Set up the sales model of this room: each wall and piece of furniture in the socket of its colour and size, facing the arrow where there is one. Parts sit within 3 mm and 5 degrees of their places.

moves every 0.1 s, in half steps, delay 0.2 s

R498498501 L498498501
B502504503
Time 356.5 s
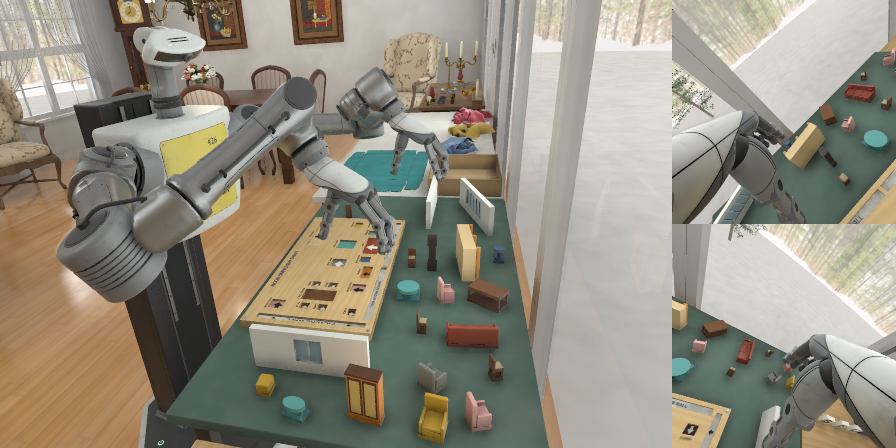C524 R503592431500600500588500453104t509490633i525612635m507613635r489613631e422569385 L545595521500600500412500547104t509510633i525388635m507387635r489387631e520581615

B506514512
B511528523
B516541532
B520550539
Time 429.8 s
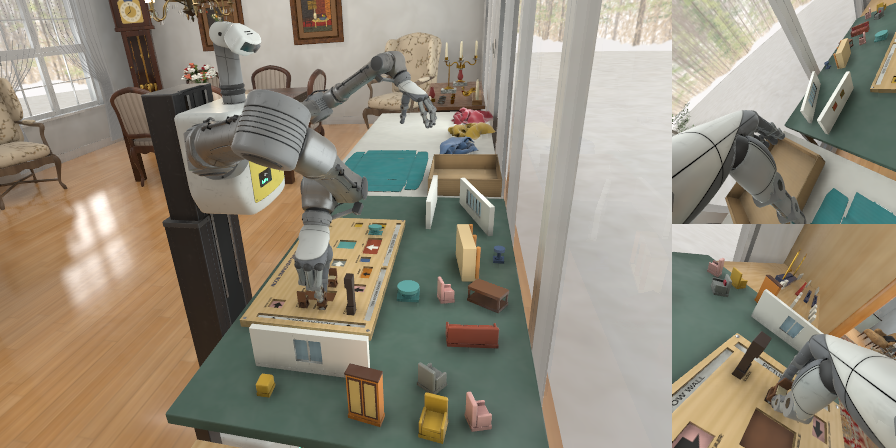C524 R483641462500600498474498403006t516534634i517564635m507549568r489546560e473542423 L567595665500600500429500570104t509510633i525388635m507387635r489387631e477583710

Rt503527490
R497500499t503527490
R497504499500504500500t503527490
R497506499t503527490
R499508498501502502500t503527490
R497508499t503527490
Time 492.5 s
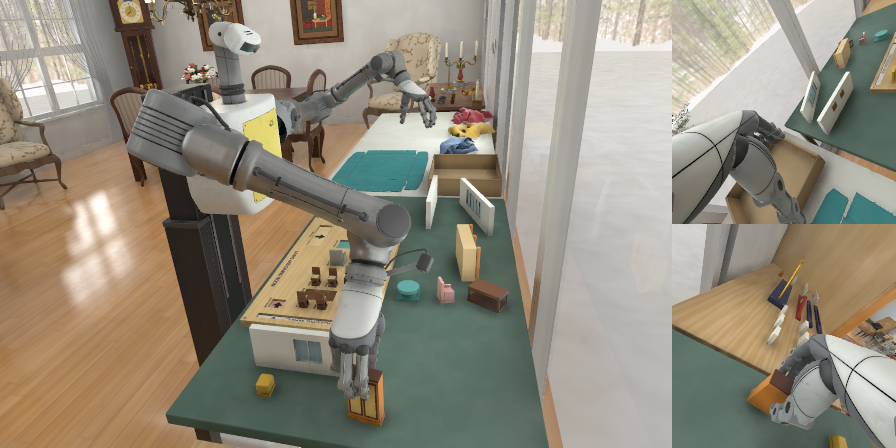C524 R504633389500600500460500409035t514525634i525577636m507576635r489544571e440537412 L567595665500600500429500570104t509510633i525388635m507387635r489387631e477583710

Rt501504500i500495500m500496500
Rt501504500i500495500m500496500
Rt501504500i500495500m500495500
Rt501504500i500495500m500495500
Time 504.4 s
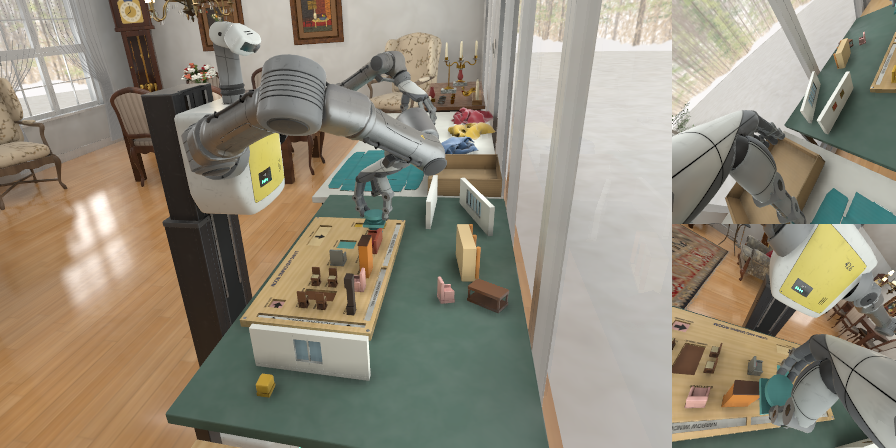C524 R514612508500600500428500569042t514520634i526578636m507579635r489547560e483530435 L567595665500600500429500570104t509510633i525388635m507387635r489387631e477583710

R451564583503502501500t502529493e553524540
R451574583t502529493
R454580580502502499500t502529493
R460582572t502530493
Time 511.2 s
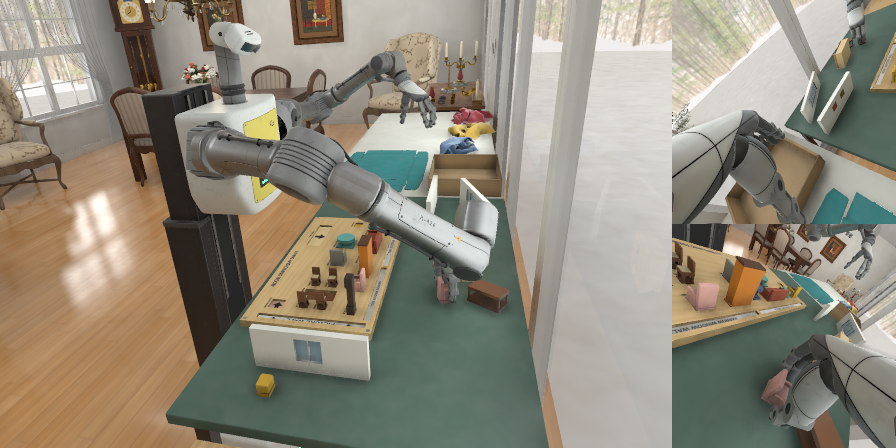C524 R554647469500600500494500600049t513519635i525583635m507583635r489544571e484558428 L567595665500600500429500570104t509510633i525388635m506387635r489387631e477583710

Rt501506499i500495500m500495500
Rt501505500
Rt501504500i500495500m500495500
Rt500503500i500495500m500495500
Rt501503500i500495500m500495500
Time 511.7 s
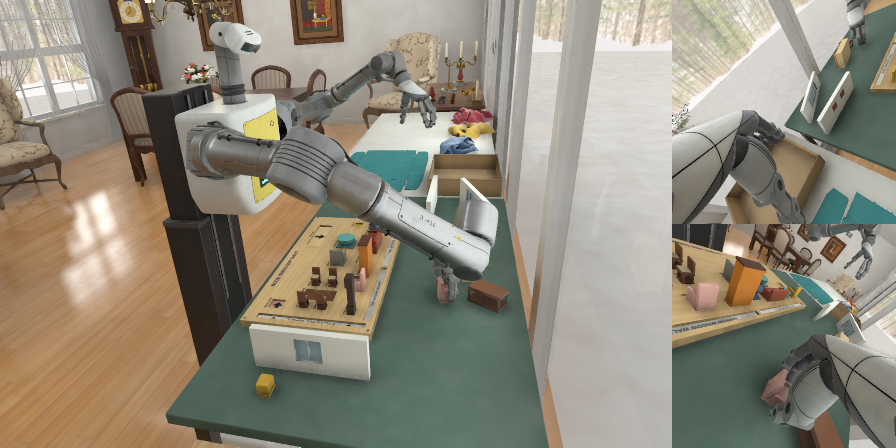C524 R554647469500600500494500600038t514524634i525578635m507578635r489544571e484558428 L567595665500600500429500570104t509510633i525388635m507387635r489387631e477583710

Rt500503500i500495500m500495500
Rt501503500i500495500m500495500
Rt500499500i500495500m500495500
Rt500506499i500497499m500498499
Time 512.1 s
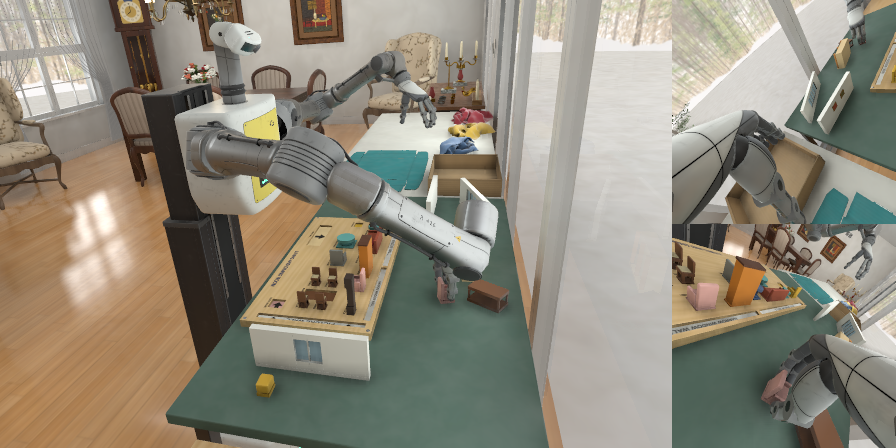C524 R554647469500600500494500600030t515527634i525572636m507573635r489544571e484558428 L567595665500600500429500570104t509510633i525388635m507387635r489387631e477583710

Rt502518496i499494498m500495498r500500497
Rt503529491i499490496m500491495
R497496499t503528491i498487496m499488495r500500497
R496484499500498500500t503528491i498485496m499486495r500500497
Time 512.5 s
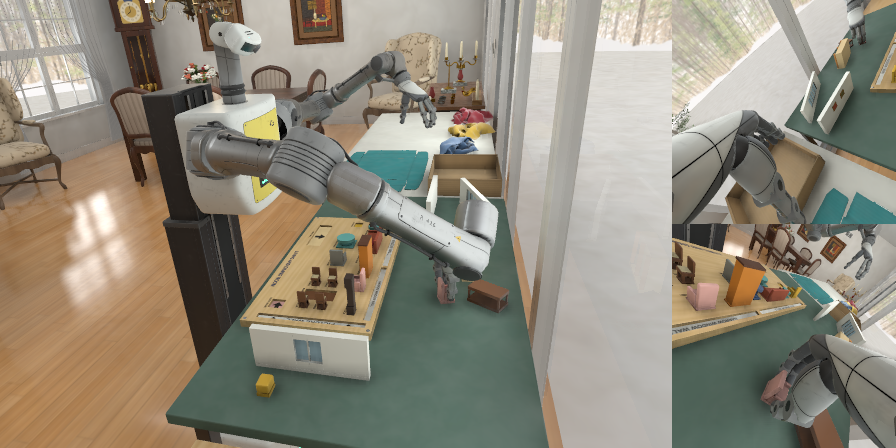C524 R554647469500600500494500600027t515529634i526572635m507572635r489544569e484558428 L567595665500600500429500570104t509510633i525388635m506387635r489387631e477583710

R489466499500496500500t502527491r500500497
R466448498500488500500t502527491r500500497
R436438497500478500500t502528491r500501497
R405438499500466500500t502528491r500501497
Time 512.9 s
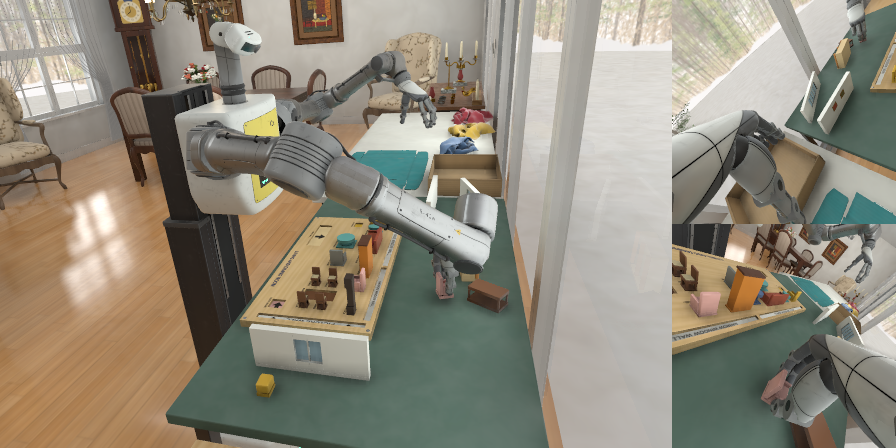C524 R551640469500600500490500599026t515529634i525571636m506571635r489544565e482553426 L567595665500600500429500570104t509510633i525388635m507387635r489387631e477583710

R387442501503460501500t502528491r500501497e444452476
R378444499503456501500t502528490e438450478
R378446499501454502500t502528490r500501498
R378446499501454504500t502528490
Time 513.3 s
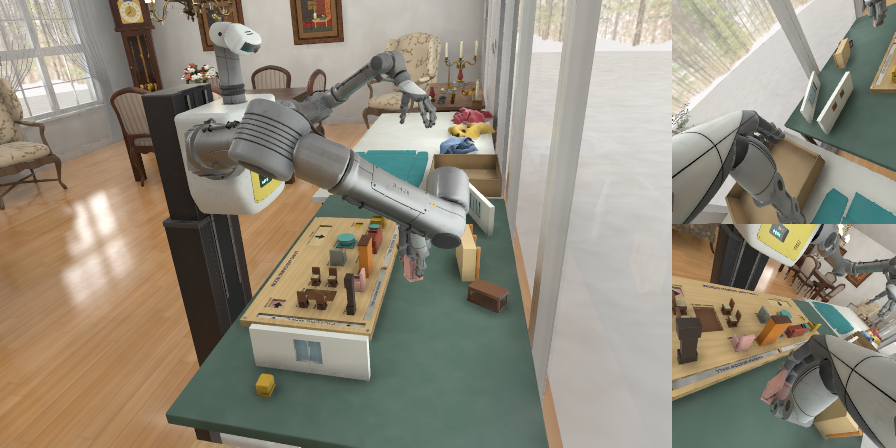C524 R529628469501600500463500593026t515529634i525571636m506571635r489545562e468542421 L567595665500600500429500570104t509510633i525388635m507387635r489387631e477583710

R378448499501454504500t502527490i498485495r500501499
R389456500501460504500t502527491
R401468500499464504500t502527491
R403492500499462504500t502527491
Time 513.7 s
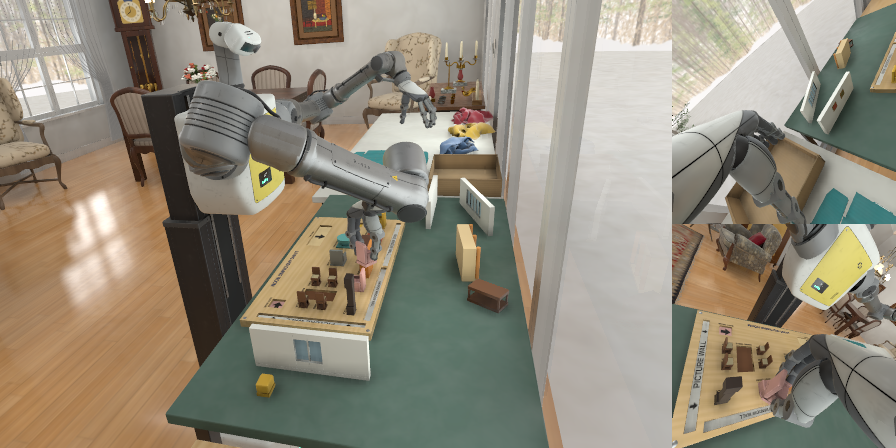C524 R504617469501600501436500577026t515529634i525571636m506571635r489546560e453535416 L567595665500600500429500570104t509510633i525388635m507387635r489387631e477583710

R397516500501460504500t502528491e463500491
R384532499501458504500t502528491e461504489
R379536501501456502500t502528491e461508489
R389540500501460502500t502528491
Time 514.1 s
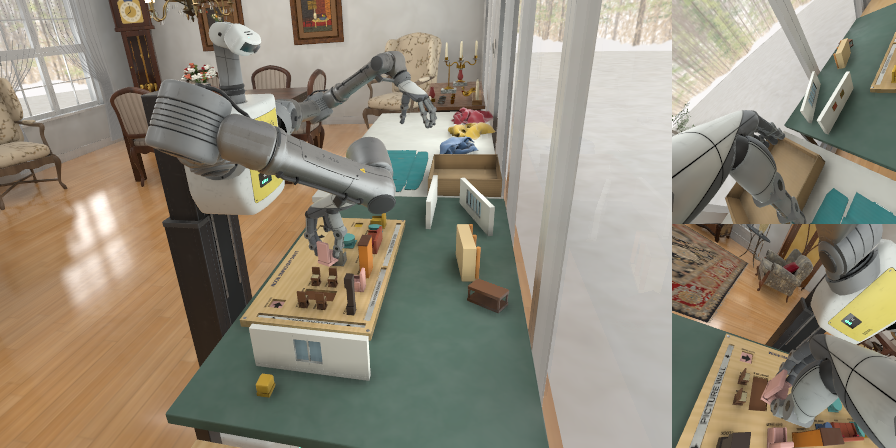C524 R483619469500600501417500555026t515529634i525571635m506571635r489546560e443535414 L567595665500600500429500570104t509510633i525388635m507387635r489387631e477583710

R405546499501466502500t502528491
R424564499499472503500t502528491
R439578501499478503500t502528491
R463566502501488502500t502528491e523538493
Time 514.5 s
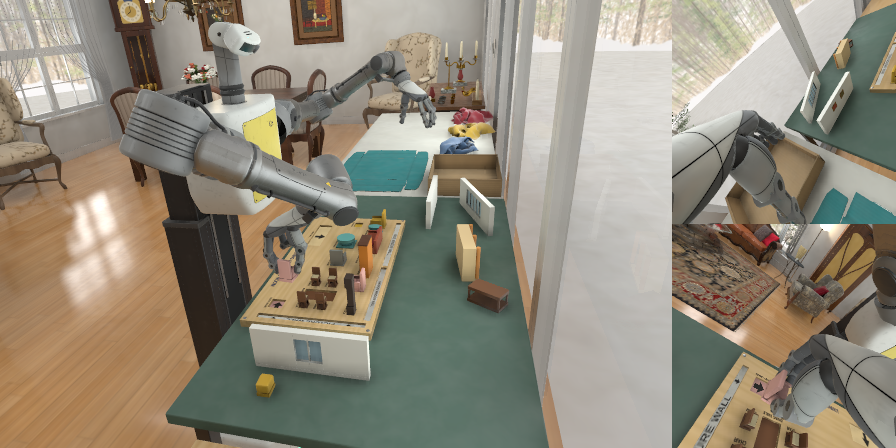C524 R461633469500600500405500530026t515529634i525571635m506571635r489546560e438539412 L567595665500600500429500570104t509510633i525388635m507387635r489387631e477583710

R481544500t502528491
R491522499t502528491
Rt502528491
Rt502528491
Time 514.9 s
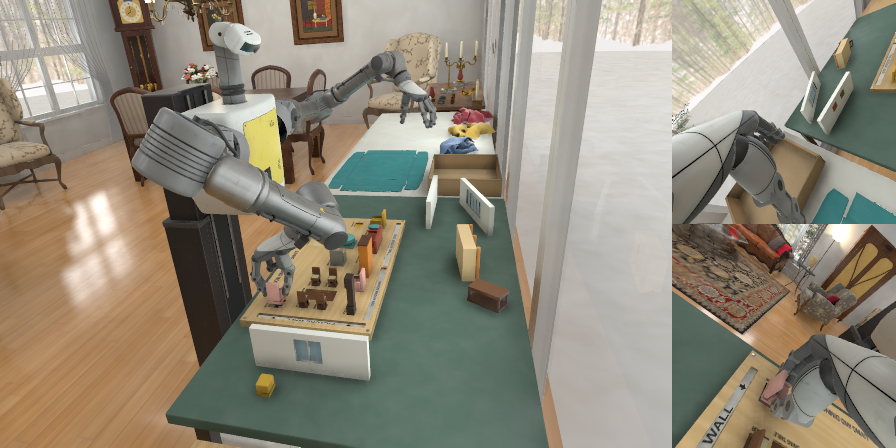C524 R457641469499600500404499527026t515529634i525571635m506571635r489546560e442545411 L567595665500600500429500570104t509510633i525388635m507387635r489387631e477583710

R500498500500498500500t502528491
Rt501528491
R499500498500500500500t501528491
R497500499t501528491
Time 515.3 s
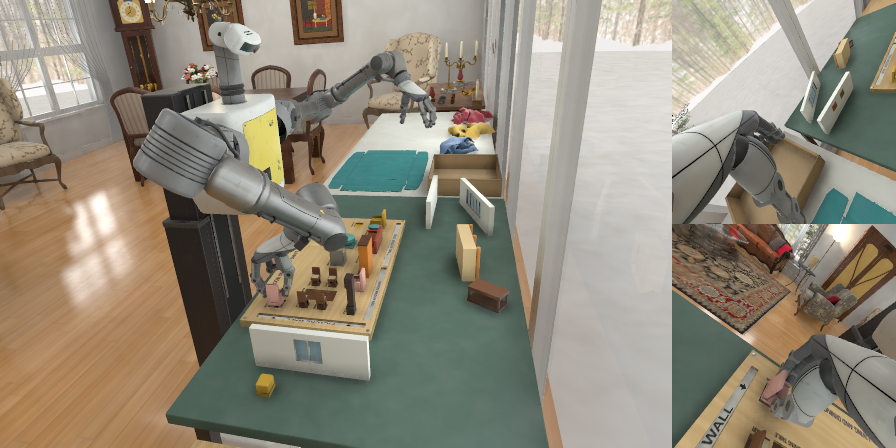C524 R457641470499600500403499526026t515529634i525571635m506571635r489546560e442545411 L567595665500600500429500570104t509510633i525388635m507387635r489387631e477583710

R496502501t501528491
R496506501499500498500t501528491
R498508501t501528491
R497508499t501528491
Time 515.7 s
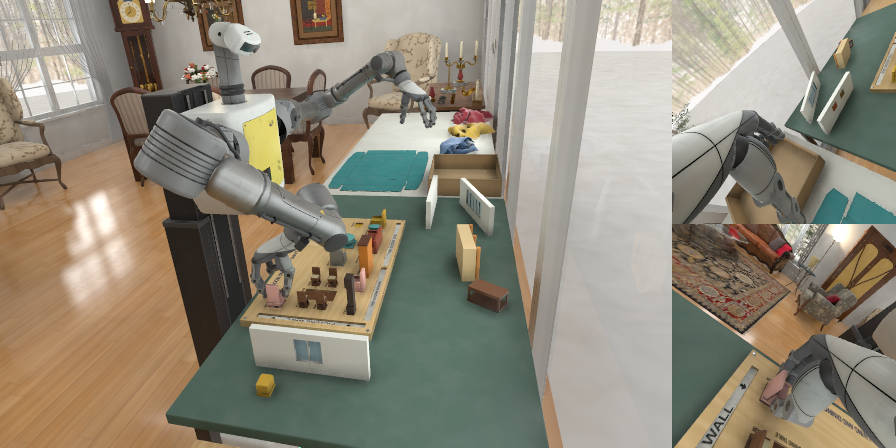C524 R457642470499600500404499526026t515529634i525571635m506571635r489546560e442545411 L567595665500600500429500570104t509510633i525388635m507387635r489387631e477583710

R497510499t501528491
R497510499t501528491
Rt501528491
Rt501528491
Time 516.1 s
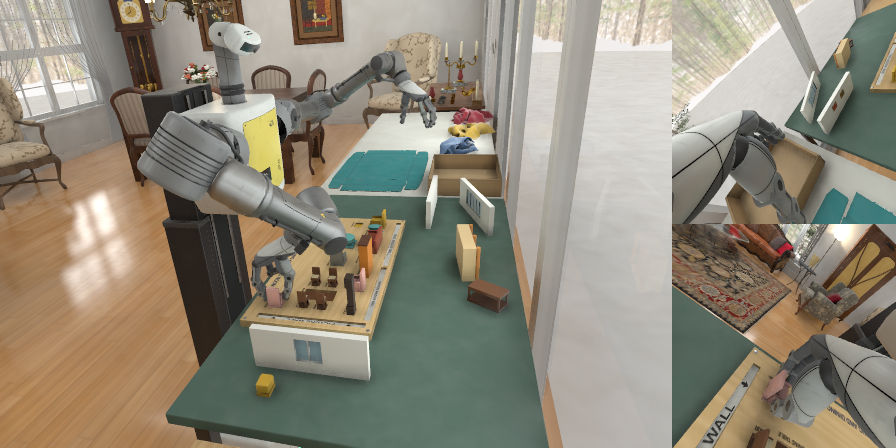C524 R457644470499600500404499526026t515529634i525571635m506571635r489546560e444546411 L567595665500600500429500570104t509510633i525388635m507387635r489387631e477583710

Rt501528491
Rt501528491
Rt500521494i499489497m500490496
Rt500507498i500496499m500496499
Rt500499500i500501500m500501500
hold
Ri500501500m500501500
Rt500499500i500501500m500501500
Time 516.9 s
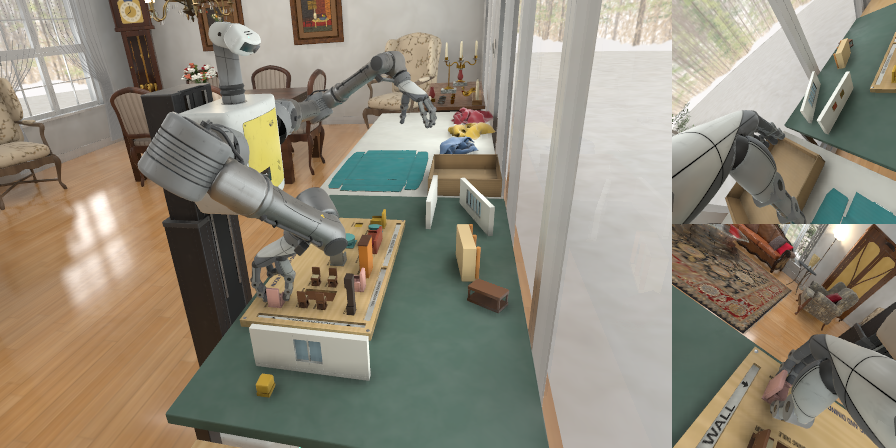C524 R457644470499600500404499526031t515526634i525573636m507573635r489546560e444546411 L567595665500600500429500570104t509510633i525388635m507387635r489387631e477583710

Rt500498500i500503500m500503500
Rt499494500i500507500m500507500r500499503
R497496499r500498506
R497482499t499497500r500497507
R497464499r500499506
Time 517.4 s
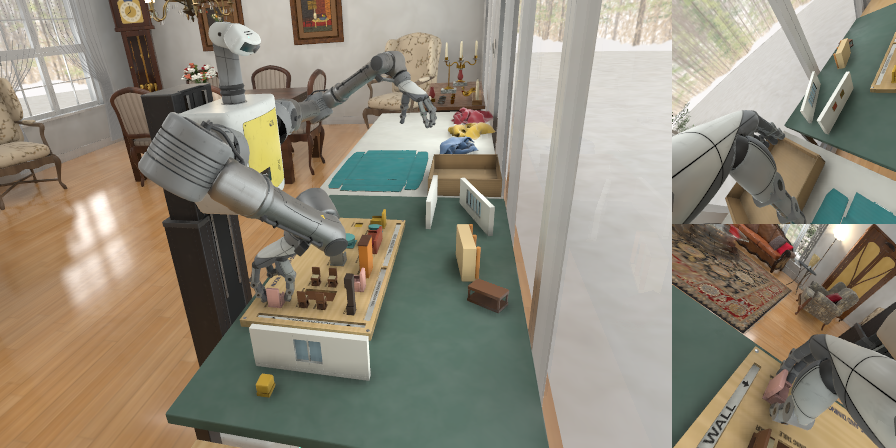C524 R457644469499600500404499526041t514522634i525579636m507579636r489545563e443546411 L567595665500600500429500570104t509510633i525388635m507387635r489387631e477583710

R499444496r500500505
R498430488r500500503
R497436459
R499450427500498500500r500500501
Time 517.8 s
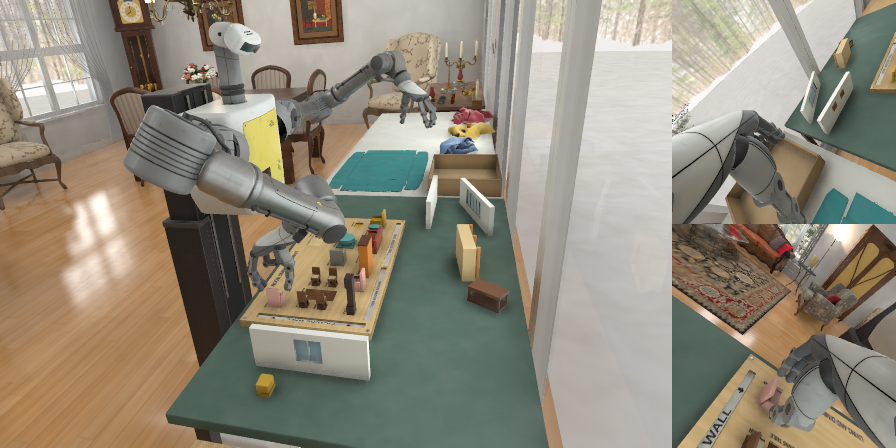C524 R457631468500600500403500526043t514521634i526580636m507580636r489544571e435542411 L567595665500600500429500570104t509510633i525388635m507387635r489387631e477583710

R500468395
R503478377498498501500
R502482369
R502484369498498501500
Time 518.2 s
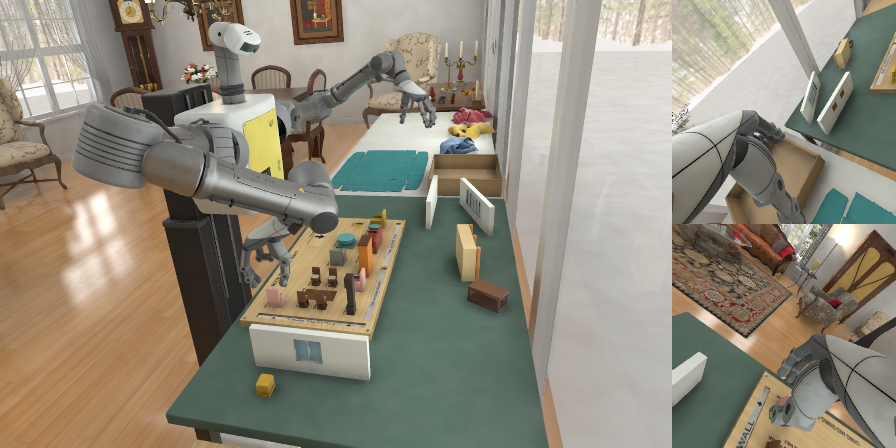C524 R458625449500600501403500525043t514521634i526580636m507580636r489544571e416540411 L567595665500600500429500570104t509510633i525388635m507387635r489387631e477583710

R501488372
R500496382496498501500
R498516404
R498542429496498499500
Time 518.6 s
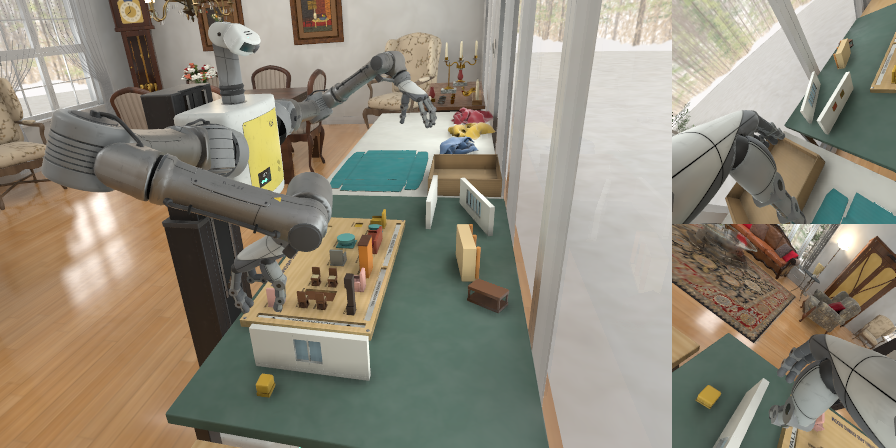C524 R458622422500600502403499524043t514521634i526580636m507580636r489544571e408541412 L567595665500600500429500570104t509510633i525388635m507387635r489387631e477583710

R500570441e532502494
R501584449497498499500
R498570463
R495546478
